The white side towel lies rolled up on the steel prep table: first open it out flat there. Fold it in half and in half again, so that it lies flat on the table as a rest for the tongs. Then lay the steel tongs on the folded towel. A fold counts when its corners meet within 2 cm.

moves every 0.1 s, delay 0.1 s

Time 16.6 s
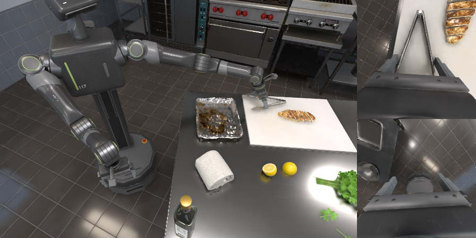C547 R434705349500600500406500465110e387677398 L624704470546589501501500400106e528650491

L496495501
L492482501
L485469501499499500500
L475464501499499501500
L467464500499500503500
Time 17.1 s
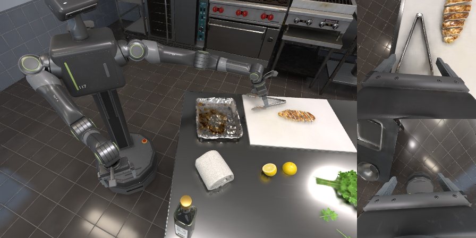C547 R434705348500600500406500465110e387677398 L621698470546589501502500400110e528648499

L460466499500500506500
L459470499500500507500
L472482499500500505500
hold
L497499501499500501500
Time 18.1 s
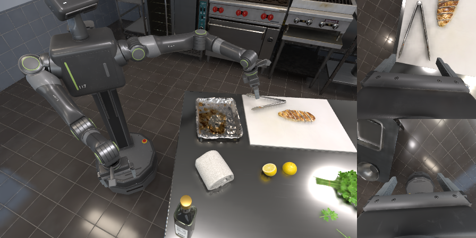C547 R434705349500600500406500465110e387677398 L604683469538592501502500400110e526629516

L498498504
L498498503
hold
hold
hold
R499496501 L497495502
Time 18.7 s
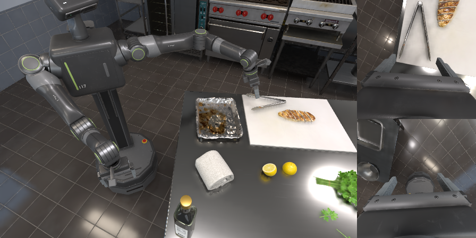C547 R434705349500600500406500465110e387677398 L604682470538592501502500400110e526629517

R499489501e501488498 L497488502e501496497
R498482501e501480499 L498481502e501489497
R498476501e501475498 L498475502e501485497
R498474501e501475497 L497473502e501483497
R498476500e501477498 L497476502e501485497
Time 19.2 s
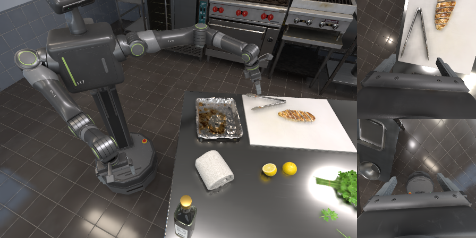C547 R434696349500600500406500465110e387670398 L604673470538592501502500400110e526622517

R498480500e501478499 L497479502e501487497
R499480501e501478499 L498479502e501487497
R499480501e501478499 L498479502e501487497
R498480501e501478499 L497479502e501487497
R498480501e501478499 L497479502e501487497
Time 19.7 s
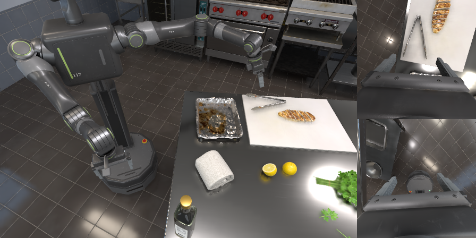C547 R434685348500600500406500465110e387659398 L604662470538592501502500400110e526610517

R498480501e501478499 L497479502e501487497
R499482501e501479499 L497481502e501489497
R499488501e500482500 L497487502e501493497
Re500489500
hold
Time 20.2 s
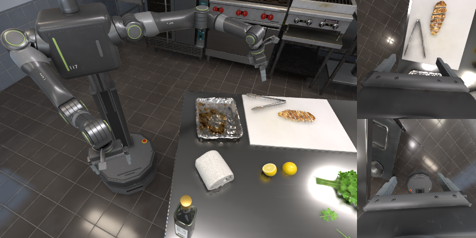C547 R434676348500600500406500465110e387649398 L604653470538592501502500400110e526600517

hold
L498497501
hold
R498498501 L494501501499502501460
L482514497496507504460
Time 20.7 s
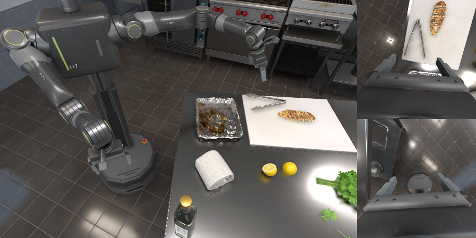C547 R434677348500600500406500465110e387648398 L604654469538593500501500400110e526600517

L470527494494511508460
L463532495492512510500
L460533496490512511500
L457532499490510511460
L455531502489508511460
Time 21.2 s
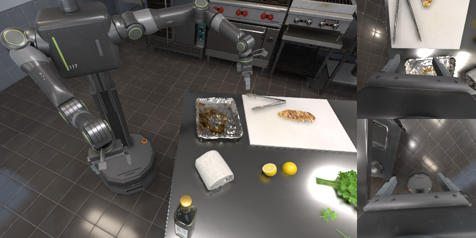C547 R434677349500600500406500465110e387648398 L587671466520596481483485403080e523595523

L454530507489505512460
L454529512489501511473
L455528517490498510500
L457526522491495509500
L461524526493491508500
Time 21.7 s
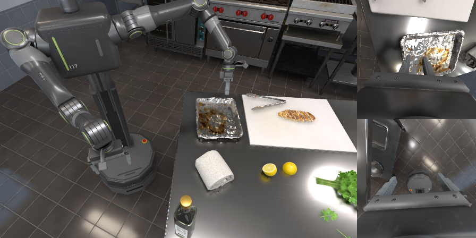C547 R434677348500600500406500465110e387648398 L563689471501592462484463409032e521589528

L467521528495489506500
L480510518
L492501506499498501500
hold
hold
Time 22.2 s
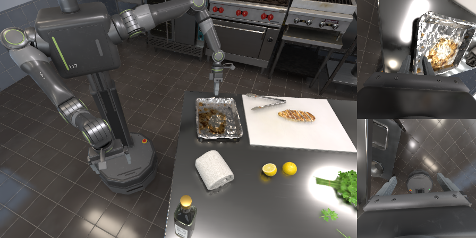C547 R434677349500600500406500465110e387648398 L553697480500590456498456410032e518590534

hold
L498496502
hold
L498496501
hold
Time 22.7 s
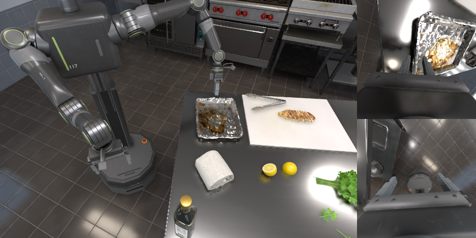C547 R434677349500600500406500465110e387648398 L553697480499590456498456410032e518590534

hold
L498497501
L498503498
L497510496
L497513495500500500500
L497514494
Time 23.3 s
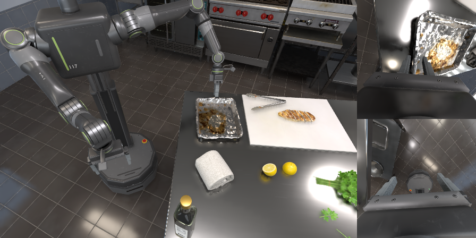C547 R434677348500600500406500465110e387648398 L553699478499590456498456410032e516596537

L497514493
L498513493
L498507496
L498501500
hold
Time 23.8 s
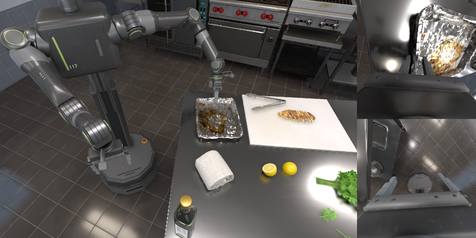C547 R434677348500600500406500465110e387648398 L552707474499590456498456410032e513612541

L499499501500500500497
L499499501
hold
L498498501
L498498501500500500497
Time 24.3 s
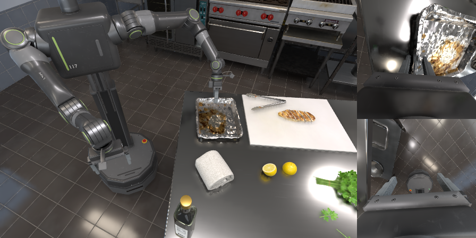C547 R434677348500600500406500465110e387648398 L552707475499590456498456410029e513612541

hold
L499498501500500500497
hold
L498498500500500500497
hold
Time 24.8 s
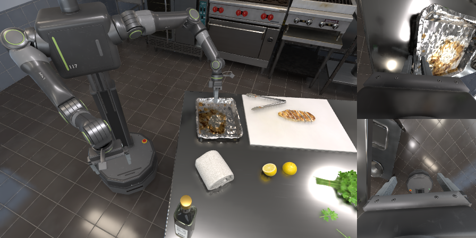C547 R434677348500600500406500465110e387648398 L552707475499590456498456410023e513612541

L499499501500500500497
L499499501
L498499501500500500497
L498498501
L499498501499500499497
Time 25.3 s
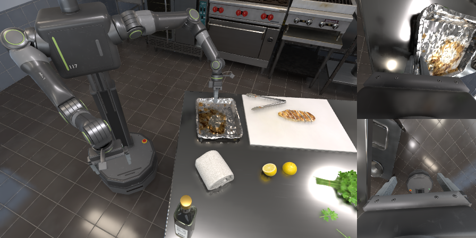C547 R434677348500600500406500465110e387648398 L552707475498590457498457410014e513612541

hold
R498499501 L498498501500500500500
L498498501500500500496
L499498501500500500508
hold
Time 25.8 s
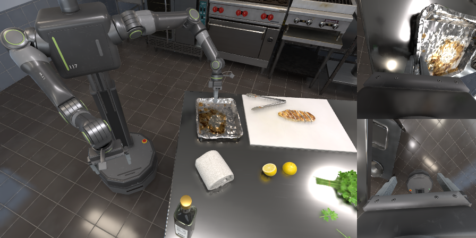C547 R434677348500600500406500465110e387648398 L552707475499590456498456410013e513612541

hold
L498498500
hold
hold
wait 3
L499499500
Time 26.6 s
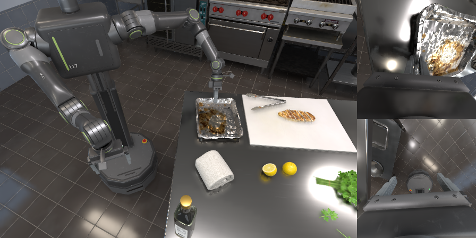C547 R434677348500600500406500465110e387648398 L552707475499590456498456410013e513612541

hold
hold
hold
L498491500
L498483499499499499500
L497480499
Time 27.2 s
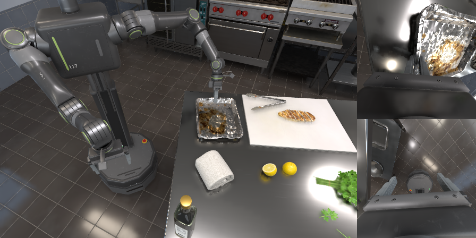C547 R434677349500600500406500465110e387648398 L552706474499590456498456410013e513610541

L496481500500499500500
L497487500500499500508
hold
hold
hold
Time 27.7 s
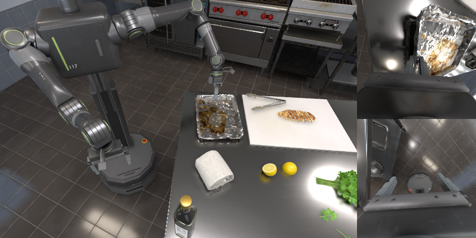C547 R434677348500600500406500465110e387648398 L552699473500590456499456410014e517598537

hold
hold
L498496495493499500500
L498495488486498500500
L499496486483497500500
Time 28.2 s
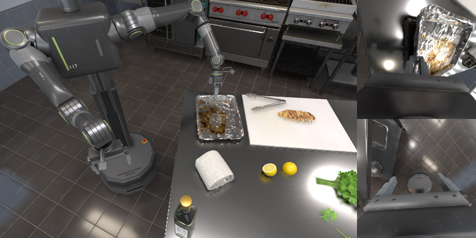C547 R434677348500600500406500465110e387648398 L552699472500587450500450413014e516599538

L500496487485497499508
L500496492490498499500
hold
hold
hold
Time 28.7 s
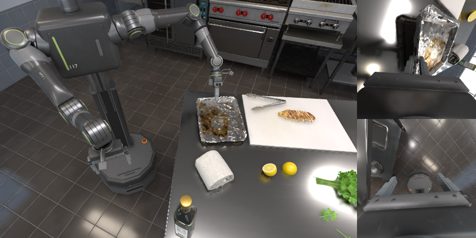C547 R434677349500600500406500465110e387648398 L552698467503576435503435424015e513606542

hold
hold
L498497501
L496498500501500500500
L489498499506496501500
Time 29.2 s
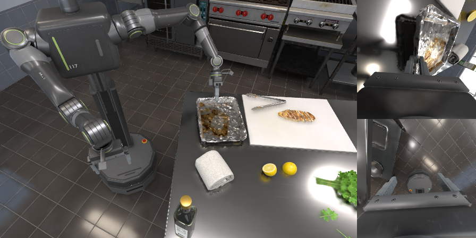C547 R434677349500600500406500465110e387648398 L552698467503576435503435424014e513606542

L481498498510492502500
L478498497510491502500
L481498497508492501500
L483498498507493501500
L484498498507492501500
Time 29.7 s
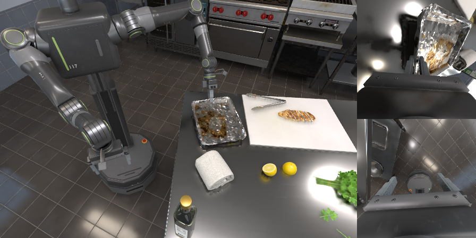C547 R434677348500600500406500465110e387648398 L543698465508586449515448416014e516598538

L484498497505489501500
L483498496503488501500
L481498496502486501500
L478497496502483501500
L478497495502482500500
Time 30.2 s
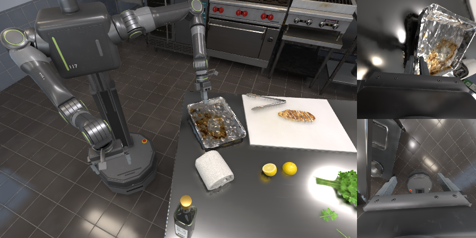C547 R434677348500600500406500465110e387648398 L534699462516590459534456417014e516598538

L480498494501482500500
L481498493499482499500
L482498491497483497500
L485498490495483496500
L488499489494483495500
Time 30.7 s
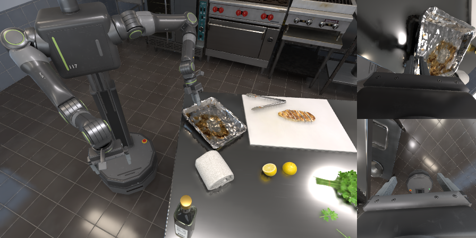C547 R434677349500600500406500465110e387648398 L524698458531589465558454433015e510618544

L490499490494485494508
L492499490492489491508
L495499491490493488508
L497498492490494486508
L498498492490496486508
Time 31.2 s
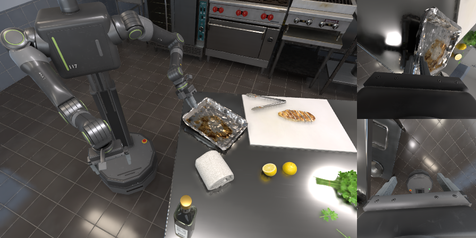C547 R434677348500600500406500465110e387648398 L520698452552577462561436454015e491647546

L499497492490496486508
L500497495491497488500
L499498498496499494508
L499499501499500499508
hold
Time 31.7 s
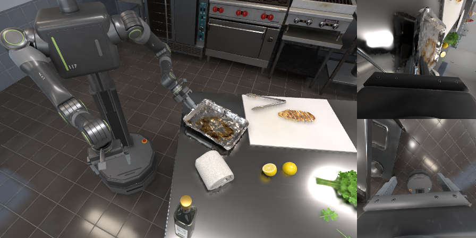C547 R434677348500600500406500465110e387648398 L520697449566560456550420466015e471662545

L499500501500500500508
hold
hold
hold
hold
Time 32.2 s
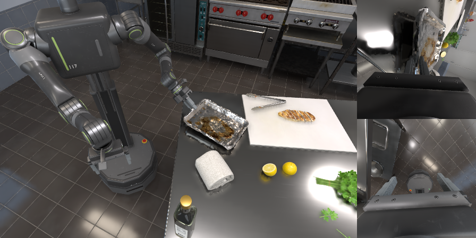C547 R434677349500600500406500465110e387648398 L520698449566561456550420466015e471662545

hold
hold
hold
L499503500
L500509500
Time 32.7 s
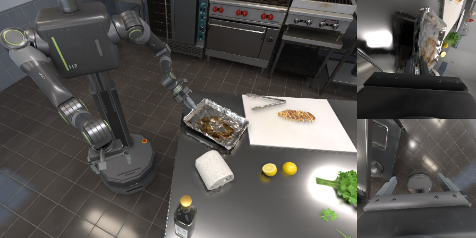C547 R434677349500600500406500465110e387648398 L520698449566560456550420466015e471662545

L500510500499499500500
L499510501499499500517
L499506501
hold
hold
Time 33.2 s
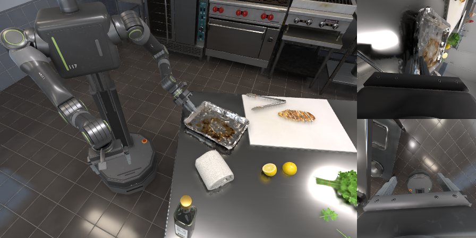C547 R434677348500600500406500465110e387648398 L521703449567560456550420467018e467665544

hold
hold
L498497501
L492490505
L488482510501500500500
L490479511503502501500
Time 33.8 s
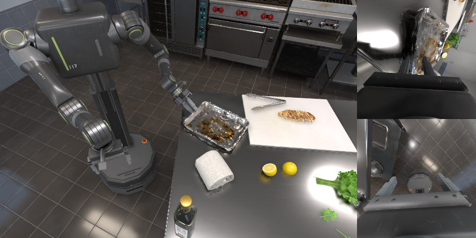C547 R434677348500600500406500465110e387648398 L519701450567560456551420467032e467664545

L496479509506504503500
L502481507509507504500
L506482506511508505500
L507482506511508506500
L506482506511508506500
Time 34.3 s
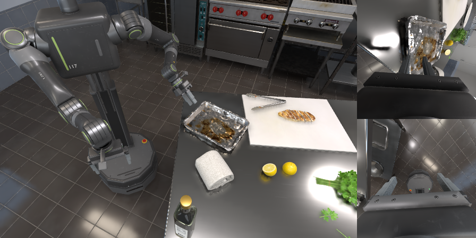C547 R434677349500600500406500465110e387648398 L519691454559570459551428453032e487646550

L503488504507505503500
hold
hold
hold
L500499501
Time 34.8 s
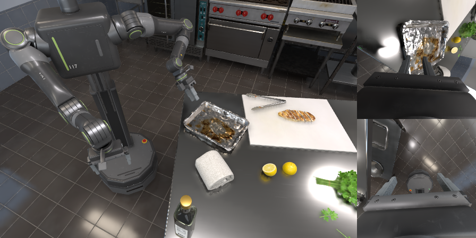C547 R434677348500600500406500465110e387648398 L520686455552577462551437442032e504627547

L500499501
L500502502502504500500
L501506503506510499500
L503509504508514498500
L504510504508515498500
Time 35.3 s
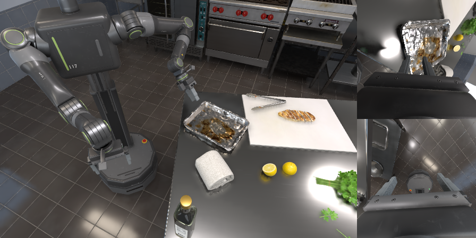C547 R434677348500600500406500465110e387648398 L521687456549578462546439436032e505624547

L503510505508515498500
L504509505508516498500
L505508505507516499500
L505508506507516499500
L505507506506516498500
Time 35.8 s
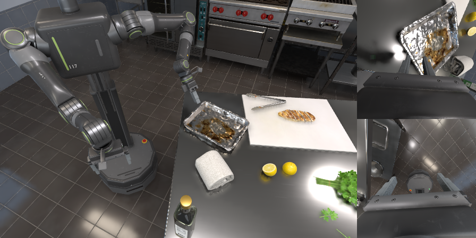C547 R434677349500600500406500465110e387648398 L524693458540582460522449417032e508617546

L506506506506516497500
L507506507505516497500
L508505507505516497500
L509504507505516496500
L510503506504516496500
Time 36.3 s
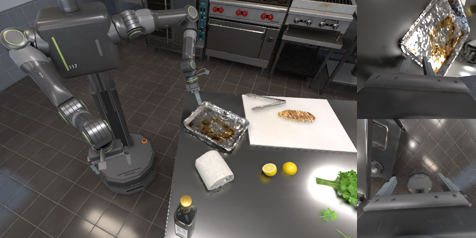C547 R434677349500600500406500465110e387648398 L529698461532585458492458409032e511609545

L511501506503517495500
L513500507502516495500
L514500507502516494500
L515499506502516493500
L516497506501515493500
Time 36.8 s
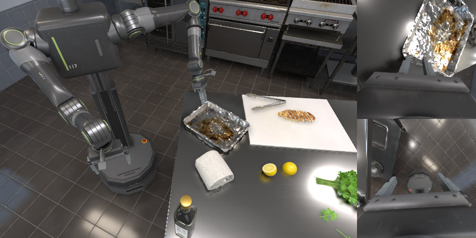C547 R434677348500600500406500465110e387648398 L536699464526585454460466415032e513602542

L516495505500515492500
L517494505500515491500
L518493505500515490500
L513493504500511493500
L504495502500505497500
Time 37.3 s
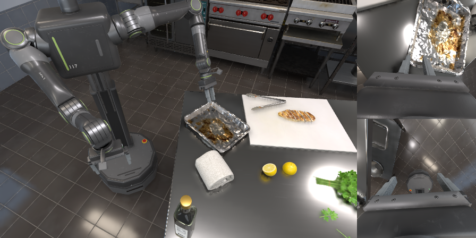C547 R434677348500600500406500465110e387648398 L546698466524582447433475430032e515597540

hold
hold
hold
hold
L501497503501499499500
L505497504502499498500
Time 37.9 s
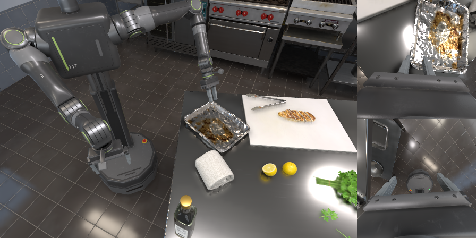C547 R434677348500600500406500465110e387648398 L548697466524581446429477433032e515597540

L507496504503500498500
L507496504503500498500
L507496504503500498500
L506496504503500498500
L506497504503500498500
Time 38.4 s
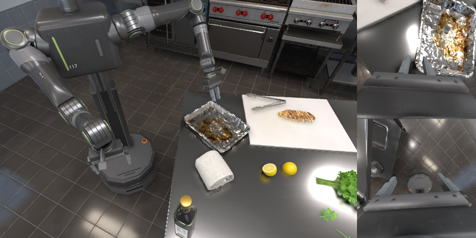C547 R434677348500600500406500465110e387648398 L553697468527583451429483432032e516596538

L505498503503501499500
L504498503503501500500
L503498502503502501500
L501498499503504503500
L499498496502507505500
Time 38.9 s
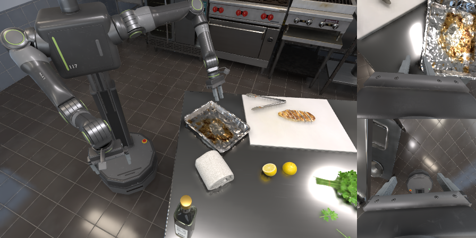C547 R434677349500600500406500465110e387648398 L557697469527585455427487433032e517597537

L496497493500507506500
L494496491498507505500
L494495491497507504500
L494495492496506504500
L496496495497504502500
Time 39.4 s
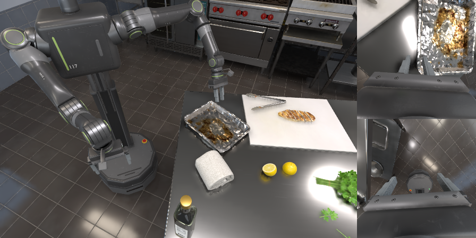C547 R434677348500600500406500465110e387648398 L556696465513587452421480442032e517600536

hold
hold
L499503498
L500509494
L501511493
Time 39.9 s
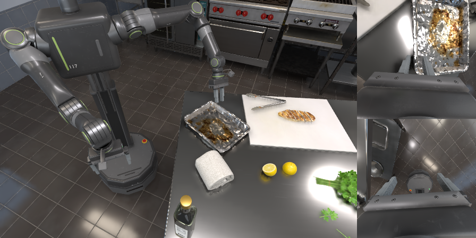C547 R434677348500600500406500465110e387648398 L556697462509586450419477446032e517603537

L500511494
L500511494
L500510494
L500510493
L500510494
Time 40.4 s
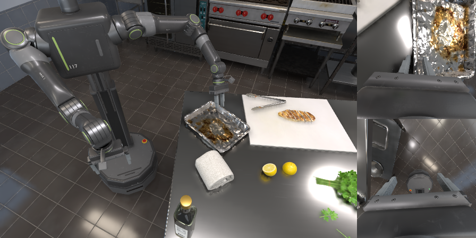C547 R434677348500600500406500465110e387648398 L557704458509586450419477446032e514619537

L499506497
hold
hold
L498498501500500500497
L499498500500500500496
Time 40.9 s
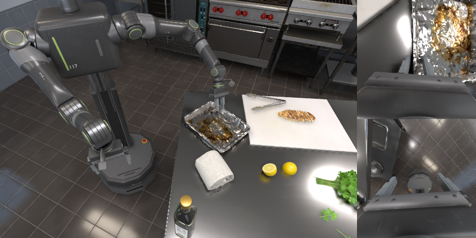C547 R434677348500600500406500465110e387648398 L557707456509586450419477446032e513625536

hold
L499499501500500500497
hold
L498498501500500500497
hold
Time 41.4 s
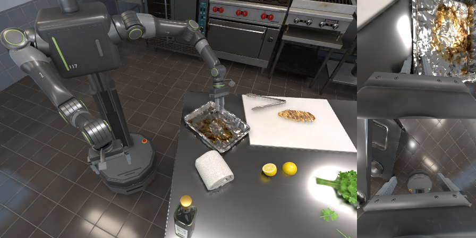C547 R434677348500600500406500465110e387648398 L557707456509586450419477446022e513625536

L498499501500500500497
L499499501
L499498500500500500497
hold
L498498500500500499497
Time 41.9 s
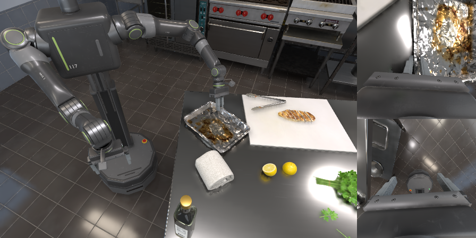C547 R434677349500600500406500465110e387648398 L557707456509586450419477446017e513625536

hold
hold
L499499501500501500496
L499499501500501500508
hold
